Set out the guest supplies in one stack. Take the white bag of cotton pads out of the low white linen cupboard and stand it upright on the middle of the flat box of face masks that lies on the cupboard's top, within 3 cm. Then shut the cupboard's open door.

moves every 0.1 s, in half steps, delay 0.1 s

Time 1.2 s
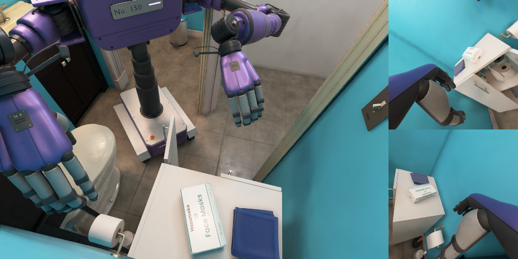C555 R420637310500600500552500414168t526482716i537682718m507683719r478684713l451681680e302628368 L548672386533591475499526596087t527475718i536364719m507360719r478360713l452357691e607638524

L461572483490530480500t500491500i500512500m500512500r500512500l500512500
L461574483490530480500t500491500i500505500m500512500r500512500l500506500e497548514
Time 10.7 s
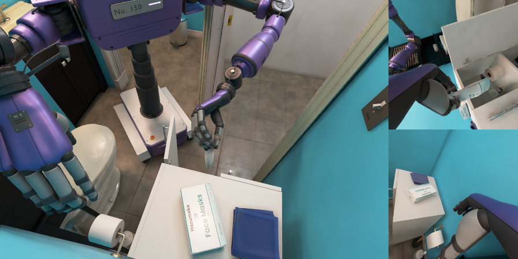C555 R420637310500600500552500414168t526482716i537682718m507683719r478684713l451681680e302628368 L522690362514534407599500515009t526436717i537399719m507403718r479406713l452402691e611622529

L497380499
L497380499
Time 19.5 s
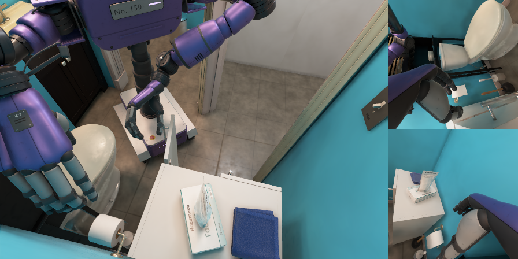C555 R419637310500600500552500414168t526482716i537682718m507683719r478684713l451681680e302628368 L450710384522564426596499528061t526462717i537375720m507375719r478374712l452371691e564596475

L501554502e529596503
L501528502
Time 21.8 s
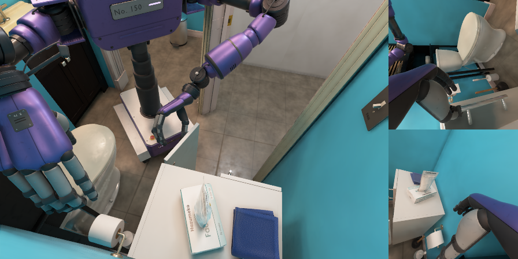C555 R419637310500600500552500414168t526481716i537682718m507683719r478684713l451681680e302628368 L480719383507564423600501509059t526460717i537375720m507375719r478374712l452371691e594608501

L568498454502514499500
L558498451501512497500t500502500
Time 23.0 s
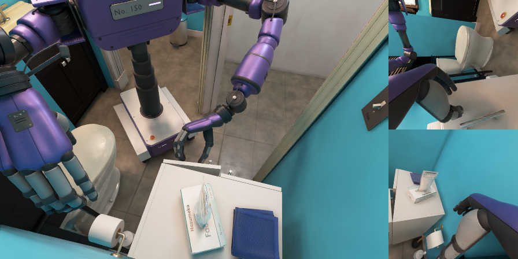C555 R420637310500600500552500414168t526481716i537682718m507683719r478684713l451681680e302628368 L503719357483564425598501478060t526461718i537375720m507375719r478374712l452371691e591611497

hold
L500498500
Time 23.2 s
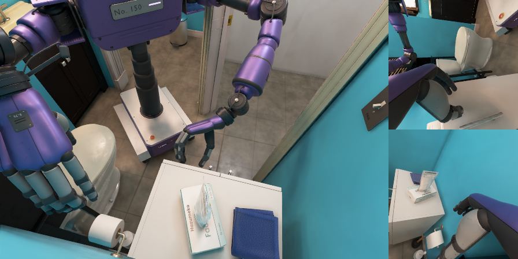C555 R419637310500600500552500414168t526481716i537682718m507683719r478684713l451681680e302628368 L504719355482564426597501477060t526461718i537375720m507375719r478374712l452371691e591612496

hold
hold
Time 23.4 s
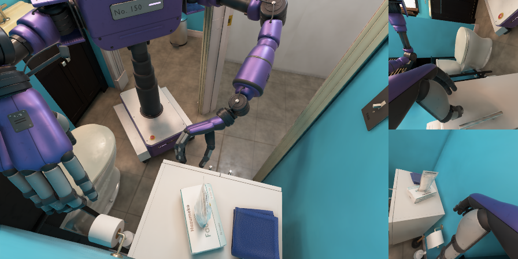C555 R420637310500600500552500414168t526481716i537682718m507683719r478684713l451681680e302628368 L504719355482564425597501477060t526461718i537375720m507375719r478374712l452371691e591611496

hold
hold
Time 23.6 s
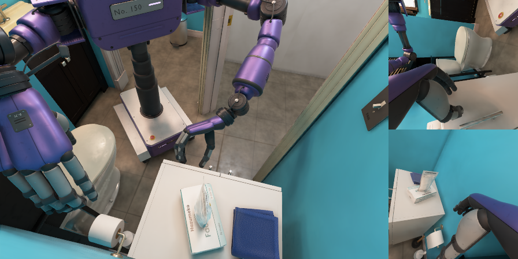C555 R420637310500600500552500414168t526481716i537682718m507683719r478684713l451681680e302628368 L504719355483564425597500477060t526461718i537375720m507375719r478374712l452371691e591611496

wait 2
L497498503
hold
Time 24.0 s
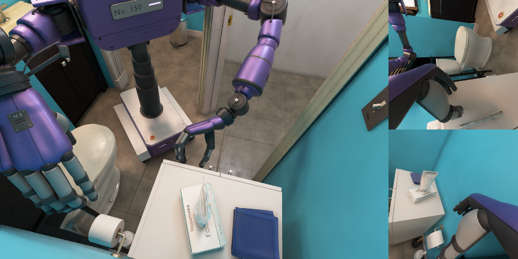C555 R420637310500600500552500414168t526481716i537682718m507683719r478684713l451681680e302628368 L504719355483564425597500478060t526461718i537375720m507375719r478374712l452371691e591611496

hold
hold
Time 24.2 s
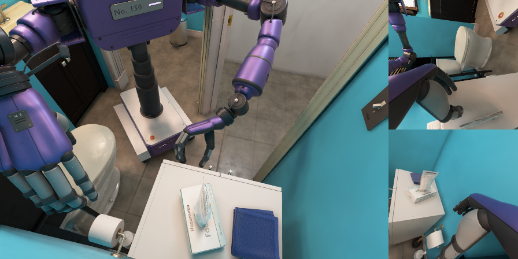C555 R419637310500600500552500414168t526481716i537682718m507683719r478684713l451681680e302628368 L503719355483564425597500478060t526461718i537375720m507375719r478374712l452371691e591611496

L504492522t500508500i500492500m500492500r500492500l500492500
L509488546t500516500i500484500m500483500r500484500l500484500
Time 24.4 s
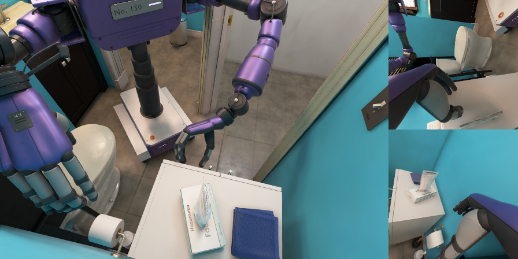C555 R420637310500600500552500414168t526481716i537682718m507683719r478684713l451681680e302628368 L503719355483564425597500478060t526461718i537375720m507375719r478374712l452371691e591611496

L516482567t500521500i500480500m500480500r500481500l500479499
L518480579m500486500r500486500
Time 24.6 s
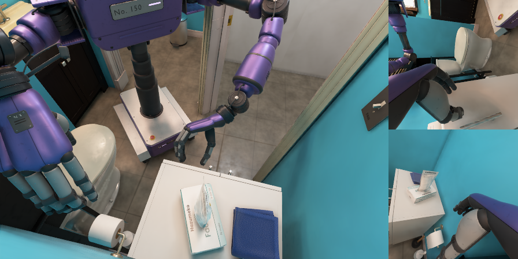C555 R419637309500600500552500414168t526481716i537682718m507683719r478684713l451681680e302628368 L504718360483564425598500478076t526469718i537366720m507366719r478366713l452362692e593610500

L519478581
L517482577l500499500
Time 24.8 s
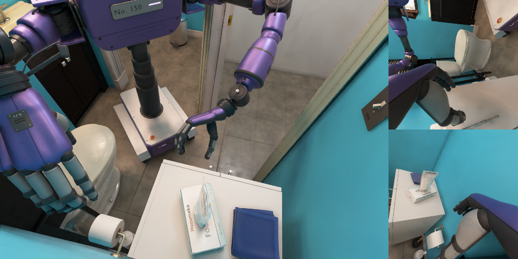C555 R420637310500600500552500414168t526481716i537682718m507683719r478684713l451681680e302628368 L507715370484563424598500478103t526483718i537354720m507354719r478353713l452348691e601606511

L515486561
L511490543
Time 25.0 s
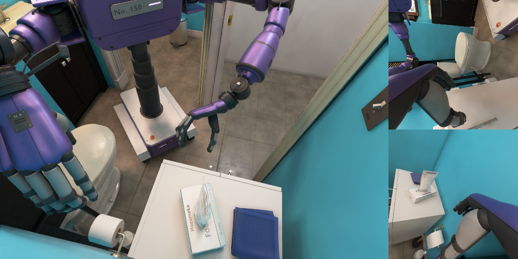C555 R420637310500600500552501414168t526481716i537682718m507683719r478684713l451681680e302628368 L509713378484563424598500479105t526484718i537353720m507353719r478352713l452348691e604604517

L504494522
hold
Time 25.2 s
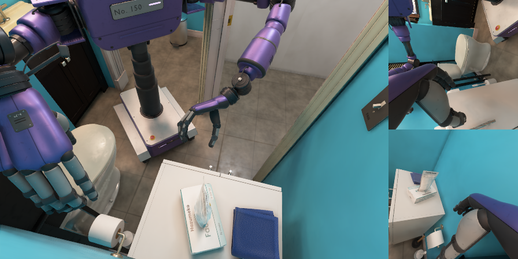C555 R420637310500600500552500414168t526481716i537682718m507683719r478684713l451681680e302628368 L510713382483563424598500478105t526484718i537353720m507353719r478352713l452348691e605604519

hold
hold
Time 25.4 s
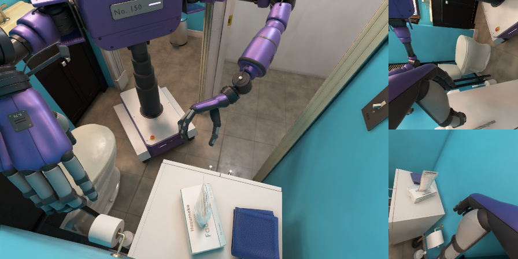C555 R420637310500600500552500414168t526481716i537682718m507683719r478684713l451681680e302628368 L510713382482564425597500478105t526484718i537353720m507353719r478352713l452348691e605603519

hold
hold
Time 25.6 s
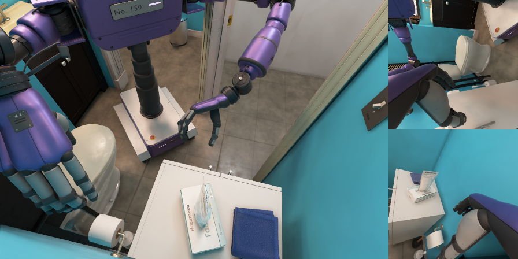C555 R419637310500600500552500414168t526481716i537682718m507683719r478684713l451681680e302628368 L510713382482564425597500477105t526484718i537353720m507353719r478352713l452348691e605603518

hold
hold
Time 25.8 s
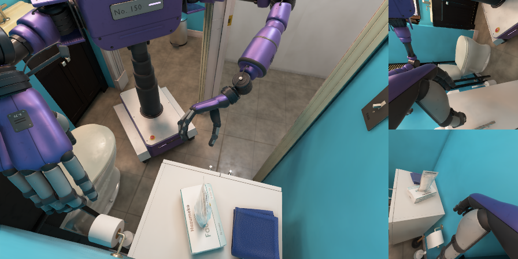C555 R419637310500600500552500414168t526481716i537682718m507683719r478684713l451681680e302628368 L510713382482564425597500477105t526484718i537353720m507353719r478352713l452348691e605603518

hold
hold
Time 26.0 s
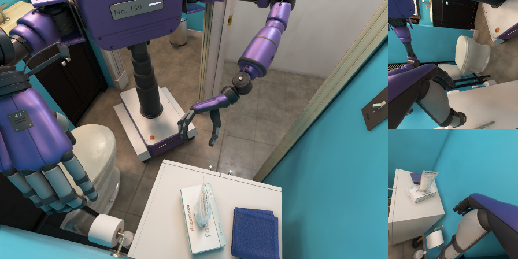C555 R419637310500600500552500414168t526481716i537682718m507683719r478684713l451681680e302628368 L510713382482564425597500477105t526484718i537353720m507353719r478352713l452348691e605603518

hold
hold
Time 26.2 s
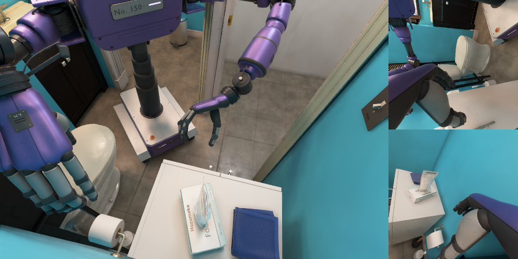C555 R419637310500600500552500414168t526481716i537682718m507683719r478684713l451681680e302628368 L510713382482564425597500477105t526484718i537353720m507353719r478352713l452348691e605603518

hold
hold
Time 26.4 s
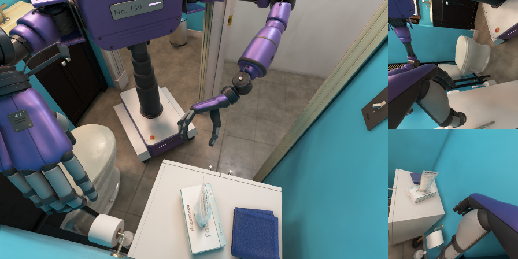C555 R419637310500600500552500414168t526481716i537682718m507683719r478684713l451681680e302628368 L510713382482564425597500477105t526484718i537353720m507353719r478352713l452348691e605603518

done
